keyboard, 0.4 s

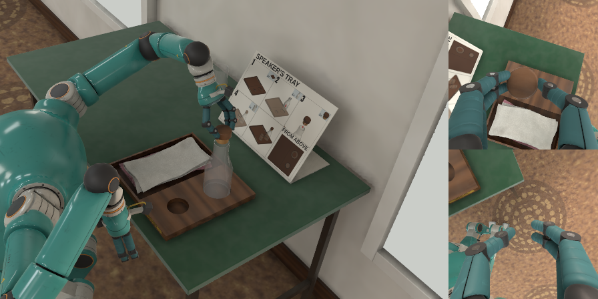R -141 991 797, 19 98 7, 28 1 -96, 26, tips 0 -22 146, 12 21 147, -12 21 147. L 79 942 1213, 39 87 -31, -62 0 -79, 41, tips 0 29 145, 12 -28 146, -12 -30 147. Base. Camera 1208, 6 64 76, 100 -9 0

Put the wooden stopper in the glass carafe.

L> f6 x15
